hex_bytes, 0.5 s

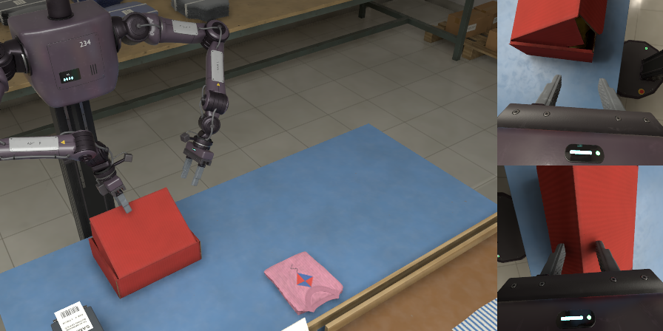R -419 1166 1348, 33 94 -11, 53 -28 -80, 49. L -219 1176 1505, -36 84 -41, -62 12 78, 60. Base. Camera 1350, -1 60 80, 100 1 0

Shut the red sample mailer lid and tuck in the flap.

7FD7F98417547FC7DC944800800800800800800755800800800
